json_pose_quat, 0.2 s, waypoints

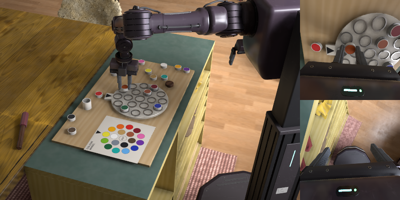R 376 -25 87, 27 1 -96, 1 -100 -1, 110. L 306 528 65, 0 0 -100, -35 -94 0, 29. Base. Camera -1139 719 1100, 78 -16 -61, -19 -98 2
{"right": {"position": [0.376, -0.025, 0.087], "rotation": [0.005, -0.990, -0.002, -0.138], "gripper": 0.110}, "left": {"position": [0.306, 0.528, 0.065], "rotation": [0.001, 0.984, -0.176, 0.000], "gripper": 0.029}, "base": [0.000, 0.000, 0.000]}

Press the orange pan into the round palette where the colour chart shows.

{"right": {"position": [0.376, -0.024, 0.086]}, "left": {"position": [0.334, 0.500, 0.061], "gripper": 0.020}}
